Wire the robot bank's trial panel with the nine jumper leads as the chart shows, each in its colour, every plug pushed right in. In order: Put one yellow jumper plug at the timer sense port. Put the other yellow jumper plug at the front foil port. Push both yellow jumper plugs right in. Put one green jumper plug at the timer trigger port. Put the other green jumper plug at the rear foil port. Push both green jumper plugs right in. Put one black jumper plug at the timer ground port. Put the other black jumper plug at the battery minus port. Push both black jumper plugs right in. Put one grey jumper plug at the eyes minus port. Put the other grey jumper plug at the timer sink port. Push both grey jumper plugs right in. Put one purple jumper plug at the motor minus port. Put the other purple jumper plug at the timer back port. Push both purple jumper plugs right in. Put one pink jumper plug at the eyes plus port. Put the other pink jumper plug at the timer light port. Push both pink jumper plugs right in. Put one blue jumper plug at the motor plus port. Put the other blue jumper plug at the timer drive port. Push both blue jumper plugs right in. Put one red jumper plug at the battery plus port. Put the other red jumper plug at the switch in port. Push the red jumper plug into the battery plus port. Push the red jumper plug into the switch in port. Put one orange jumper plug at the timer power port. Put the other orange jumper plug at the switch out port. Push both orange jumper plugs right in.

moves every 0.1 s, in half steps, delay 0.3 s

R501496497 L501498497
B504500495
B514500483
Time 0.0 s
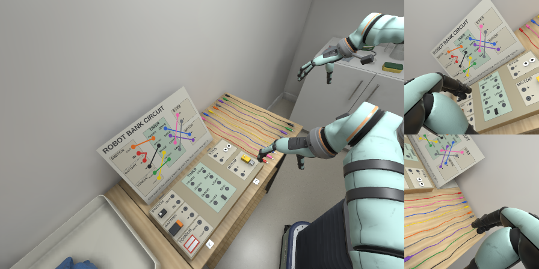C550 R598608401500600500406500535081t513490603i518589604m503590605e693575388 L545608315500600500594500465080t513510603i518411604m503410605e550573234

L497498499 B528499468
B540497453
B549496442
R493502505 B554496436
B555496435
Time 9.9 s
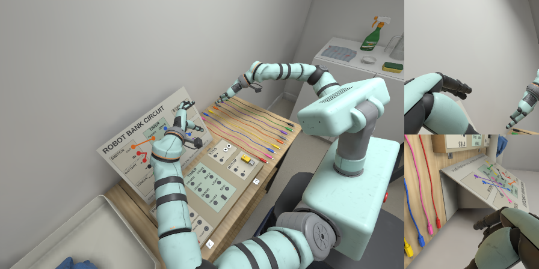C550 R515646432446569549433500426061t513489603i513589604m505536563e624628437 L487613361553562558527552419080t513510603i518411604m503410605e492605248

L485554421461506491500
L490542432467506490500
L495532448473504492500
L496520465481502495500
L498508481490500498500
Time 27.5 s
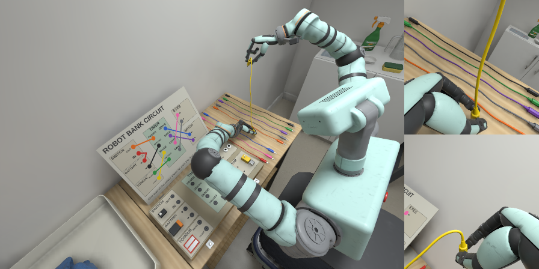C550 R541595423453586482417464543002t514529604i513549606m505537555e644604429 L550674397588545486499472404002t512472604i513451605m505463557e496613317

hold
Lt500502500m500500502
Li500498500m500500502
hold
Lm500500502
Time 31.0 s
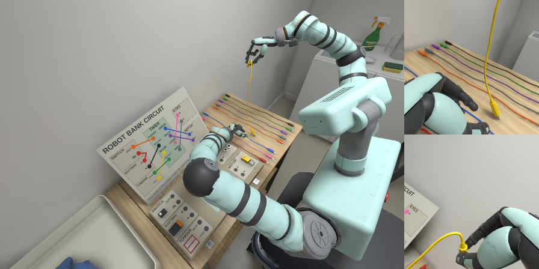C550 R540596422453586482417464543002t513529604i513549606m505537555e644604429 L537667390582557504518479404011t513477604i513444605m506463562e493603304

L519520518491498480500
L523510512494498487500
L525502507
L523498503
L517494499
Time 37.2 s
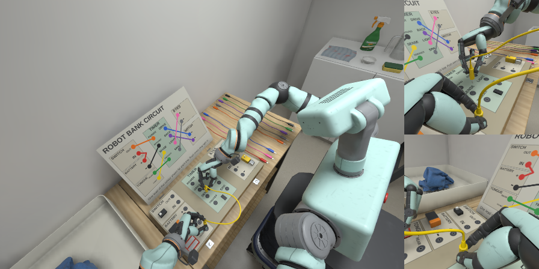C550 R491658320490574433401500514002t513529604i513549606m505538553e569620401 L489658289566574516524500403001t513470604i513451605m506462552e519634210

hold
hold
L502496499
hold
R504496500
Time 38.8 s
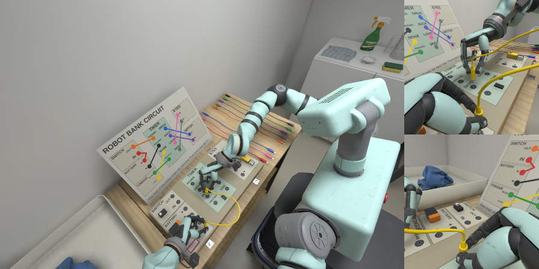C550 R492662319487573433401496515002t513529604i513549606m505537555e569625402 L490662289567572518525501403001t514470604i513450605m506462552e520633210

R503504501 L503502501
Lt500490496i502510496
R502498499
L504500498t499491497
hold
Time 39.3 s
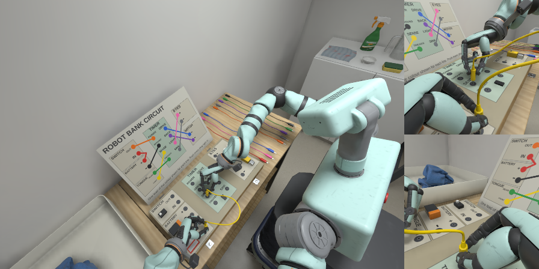C550 R492664319486573433401495515002t513529604i513549606m505537555e569627402 L490664289567572518525501403000t516469604i513450605m506462552e519633210

hold
hold
L502496499
L502492499t498491497
L504484500
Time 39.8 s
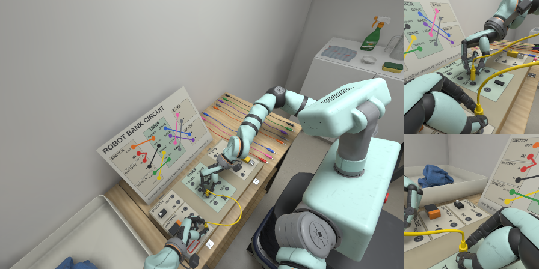C550 R492664319486573433401495515002t513529604i513549606m505537555e568627402 L490664289567572518525501403001t516469604i514450605m506462552e519633210

L504480500
L504482500
L503486501
L503490501
hold
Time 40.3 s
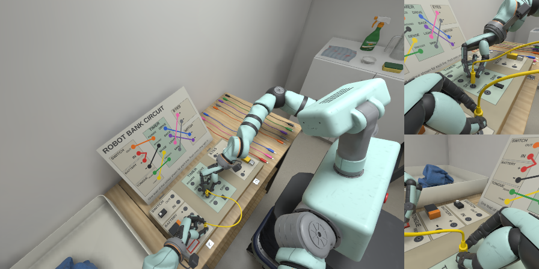C550 R492664319486573433401495515002t513529604i513549606m505537555e568627402 L490661289567572518525501403001t513470604i514450605m506462552e520632210

hold
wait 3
L504496500
L505496502
hold
hold
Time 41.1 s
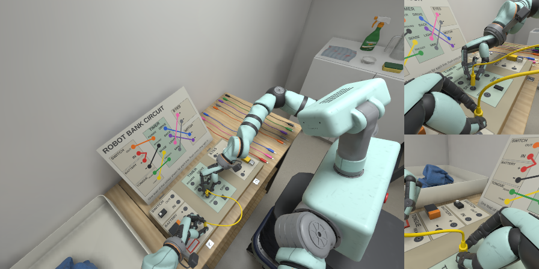C550 R492664319486573433401495515002t513529604i513549606m505537555e568627402 L490660289567572518525501403001t513470604i514450605m506462552e519632210

hold
L504502498498500501500
L504506498
L503506501498498501500t502490497i501510497
L503508501
L503508501499500503500
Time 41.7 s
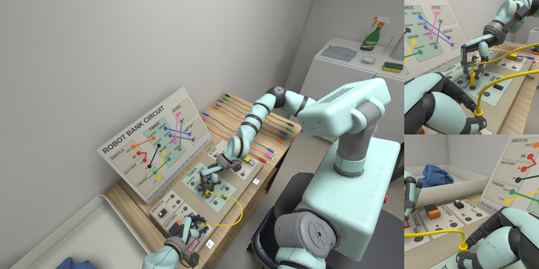C550 R492664319486573433401495515002t513529604i513549606m505537555e568627402 L490661289567572517525500403001t513470604i514450605m506462552e520632210

L503506501
L504504498
L504502498
hold
hold
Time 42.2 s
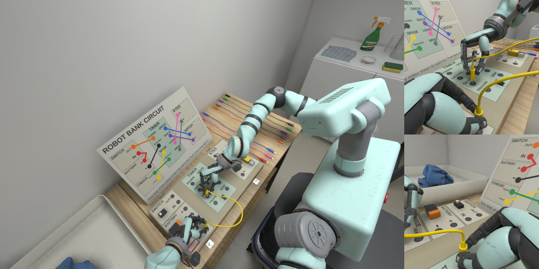C550 R492664319486573433401495515002t513529604i513549606m505537555e568627402 L490664289566573517525499403001t513470604i513450605m506462552e520632210

hold
R502502499499502498500t500509497i501491497 L502502499500500496500t502484494i503515494
R502506499498502496500t501510497m500500499 L502506499500500491500t502482493i503517493
R502508499t501511497i502489497 L502508499t502482492i503518492
Rt501513496i502487495 Le493490505
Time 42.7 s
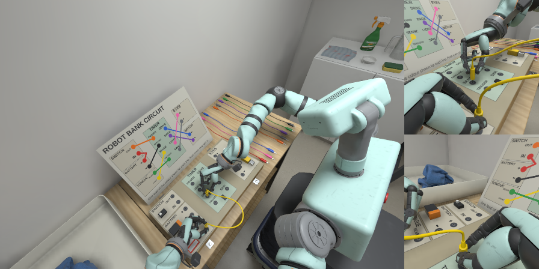C550 R492664319486573433401496515001t513529604i513549606m505537555e568627402 L490664289567572517525499403001t513469604i514450605m506462552e519632210

R504504498t501514495i503485494m500501499 L502502499i503518493
Rt501516494i503483493
Rt501518493i503481492 L502500499500500500500
Rt501520492i503480491
R502500499
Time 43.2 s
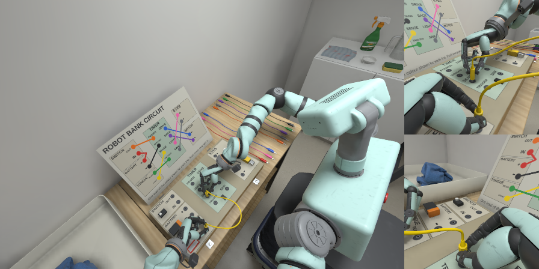C550 R492666319487573433401497516001t514530604i514548606m505538553e568628402 L490666289569570517525499403000t514469604i513450605m506462552e519630210

hold
hold
hold
R502498499
R502496499t501515494i502484494
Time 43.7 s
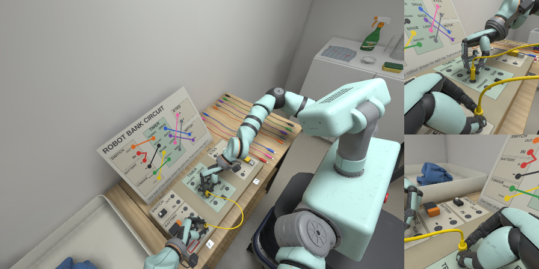C550 R492666319487573433401497516000t513531604i514548606m505538553e568628402 L490666289569570517525499403000t514469604i514450605m506462552e519630211

Rt500505498i500495498
Rt500499500i500501500
Rt500499500i500501500
Rt500498500i500501500
Rt500498500i500502500
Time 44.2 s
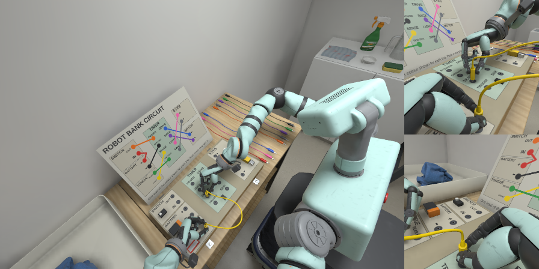C550 R492666319487573433401497516002t513530604i514549606m505538553e568627402 L490666289569570517525499403000t514469603i514450605m506462552e519630211

Rt500495500i500505499m500500501
Ri499504499m500500502
Rt500498500m500499503
Rt500499500m500500505
Rm500499503
Rm500498504
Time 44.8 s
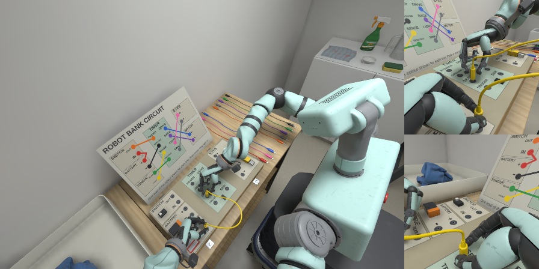C550 R492666319487573433401497516009t513525604i514554605m505538554e568627402 L490666289569570517525499403000t514469603i514450605m506462552e519630210

Rm500499503 Lt501483493i503519492
Rm500499503
Rm500500502
L504498500
Rm500501501
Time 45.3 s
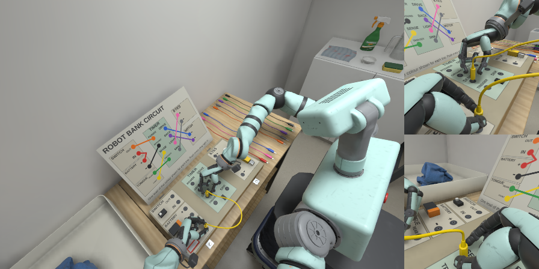C550 R492666319487573433401497516009t513524604i513555605m506536560e568627402 L490666289569570517525499403000t514469604i515450605m506462552e519630210

hold
hold
R503496497498500496500
R502494495499500494500t500501500i500498500 Lt502479491i501523489
Rt500504500i500496500 Lt503479490
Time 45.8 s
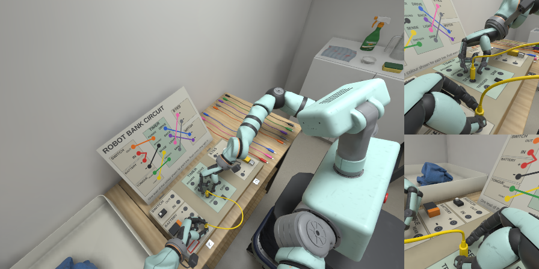C550 R492666319487573433401497516010t513524604i513555605m506536562e568627402 L490666289569570517525499403000t514469604i516450605m506462552e519630210

Lt503478490i502523488
Ri500496500
Rt499503500i500496500
Ri500496500
Rt500499500i500499500
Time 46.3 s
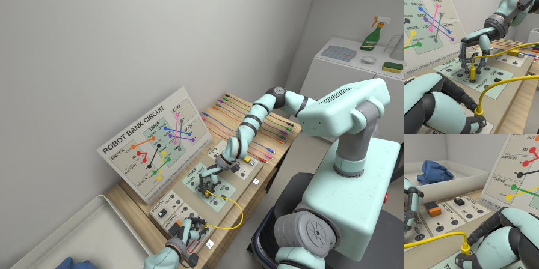C550 R492665318489573432401500516004t513527604i513552605m506537562e568626401 L490666289569570517525499403000t513469604i514451605m506462552e519630210

Rt501508498i501491497m500500499
Rt502517493i503483492m500500497
Rt503524489i505477488
R503498501500496500500t503523490i504479489m500500497 L504498500500502500500
R503500501500482500500i504478489m500500497 L503498501500516500500
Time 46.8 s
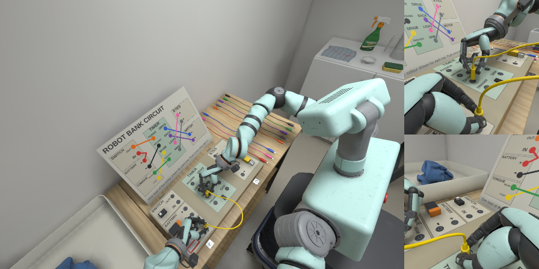C550 R492665318489573432401500516001t513529604i513548605m506537561e568626401 L490666289569570517525499403000t513469604i514451605m506462552e519630210

R501502502500474500500e499502498 L502500504500532500500
R501504502500496500500m500500497 L502502505500538500500
R504506500500524500500 L502504504500534500500
R507508497500536500500 L502504499498506501500
R507508497500538500500m500500498 L502506495498476501500
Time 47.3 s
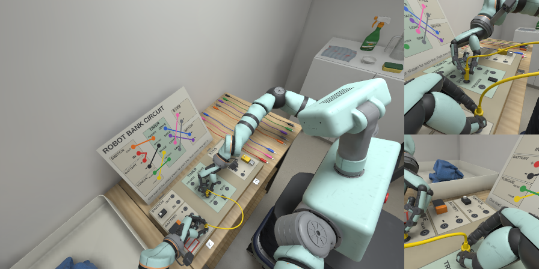C550 R492666319496573432400500506000t514530604i515548605m506537557e568625400 L490666289572570504506499400000t514469604i514451605m506462552e512626215

R507506495502540499500 L503506492500464500500e542530466
R505504496500536500500 L504504494500462500500
R502504499500508500500m500501498 L504504494500460500500
R500506500500478500500 L505504496500466500500e544502476
R498506501500464500500 L504504500500494500500
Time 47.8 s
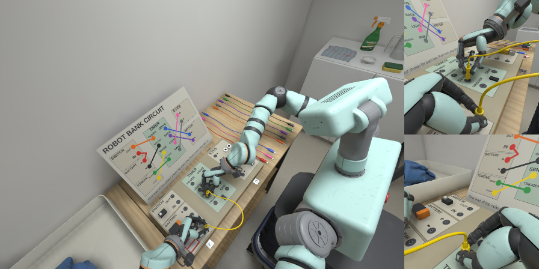C550 R492666318475573436407500537000t514530604i515548605m506537554e567624399 L490666289571570513519499402000t515469604i514451604m506462552e515628213

R498506501502460499500 L502504504498522501500
R496506502502460499500 L500504504498536501500
R498506501500466500500e499498498 L502504504500540500500
R500506500500494500500 L503504503500540500500
R504506500500524500500 L503502503498534501500
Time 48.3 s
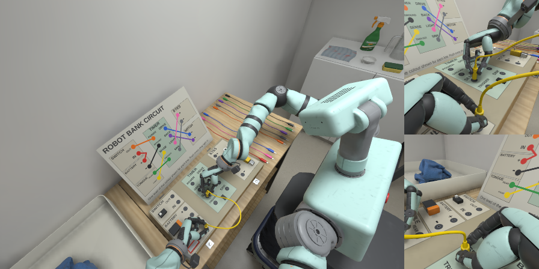C550 R492667319493573432401500510000t515530604i515548605m506538552e568623400 L490667289570570515521499402000t515469604i514452604m506462552e516627212

R507504497500536500500 L504500498498506501500
R507502497500538500500 L505500496500476500500
R509500496500540500500 L504500494500464500500
R507500497500536500500 L504500494500462500500e545524467
R504500498501508502500 L505502496501462502500
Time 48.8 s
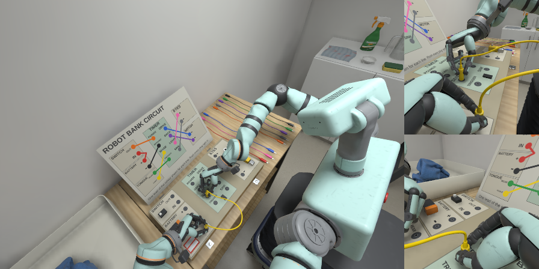C550 R492667319485573433403500523000t515530604i515548605m506538552e568621399 L490667289572570503505499400000t515469604i514452604m506462552e510624217

R500502500500478500500 L505502496500466500500
R499504503500464500500e506494508 L504502498500494500500
R499504503500464500500 L503502503500520500500
R498502501500478500500 L502502504498518501500
L503502501498508501500
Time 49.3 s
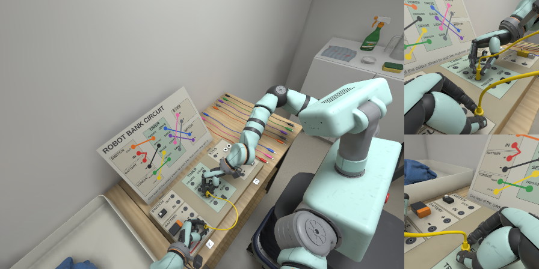C550 R492667318483573434403500525000t514530604i515548605m506538552e568621398 L490667289568570524533500406000t514469604i514451604m506462552e521629209

hold
hold
hold
hold
Rt501516493i502484493 Lt500483494i503516494
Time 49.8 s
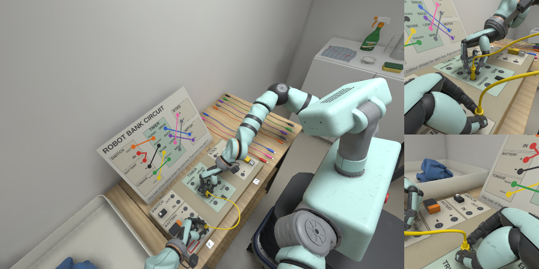C550 R492667319489573432401500516000t515530604i516548605m506538552e568619398 L490667289569570518525499403000t515470604i515451605m506462552e518628211

Rt500505499i500495499 Lt500495499i501505499
Rt500499500i499501500 Lt500501500i499500500
Rt499499500i498501500 Lt500501500i499499500
Rt499498500i499502500 Lt499502499i499499499
Rt500498500i500502500 Lt499502499i499498499
Rt499496500i499505500m500499502 Lt500504500i499497500
R504496500t499496500m500499505 Lt500503500i499497500
Rt498497500m500499507 Lt500504500m500501503
